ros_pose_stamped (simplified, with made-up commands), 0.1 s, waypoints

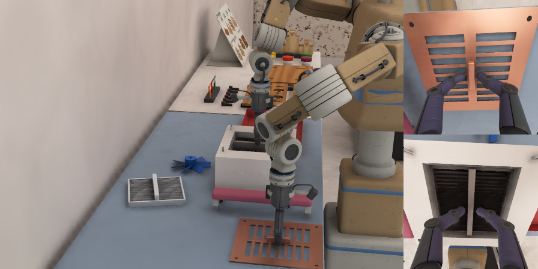R 345 -4 912, 0 0 -100, -1 -100 0, 21, tips 0 -19 146, 0 18 146. L 259 380 800, 0 0 -100, 1 100 0, 22, tips 0 20 146, 0 -19 147. Base. Camera 219 1773 1576, 16 -93 -35, -99 -17 0
right_pose: {position: {x: 0.3447, y: -0.0038, z: 0.9123}, orientation: {x: 1.000, y: -0.003, z: -0.001, w: 0.000}}
right_gripper: {position: 0.0211}
right_thumb: {thumb_x: 0.0000, thumb_y: -0.0192, thumb_z: 0.1462}
right_index: {index_x: 0.0000, index_y: 0.0185, index_z: 0.1463}
left_pose: {position: {x: 0.2586, y: 0.3803, z: 0.8002}, orientation: {x: 0.003, y: 1.000, z: -0.002, w: 0.001}}
left_gripper: {position: 0.0220}
left_thumb: {thumb_x: 0.0000, thumb_y: 0.0196, thumb_z: 0.1458}
left_index: {index_x: 0.0000, index_y: -0.0190, index_z: 0.1465}
base: {forward: 0.0000, left: 0.0000, turn_left: 0.000}

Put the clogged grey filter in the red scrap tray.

right_pose: {position: {x: 0.3449, y: -0.0040, z: 0.9022}, orientation: {x: 1.000, y: -0.005, z: -0.002, w: 0.001}}
right_gripper: {position: 0.0207}
right_thumb: {thumb_x: 0.0000, thumb_y: -0.0193, thumb_z: 0.1463}
right_index: {index_x: 0.0000, index_y: 0.0188, index_z: 0.1464}
left_pose: {position: {x: 0.2585, y: 0.3800, z: 0.7998}, orientation: {x: 0.005, y: 1.000, z: -0.001, w: 0.001}}
left_gripper: {position: 0.0227}
left_thumb: {thumb_x: 0.0000, thumb_y: 0.0203, thumb_z: 0.1459}
left_index: {index_x: 0.0000, index_y: -0.0192, index_z: 0.1465}
base: {forward: 0.0005, left: -0.0004, turn_left: 0.001}
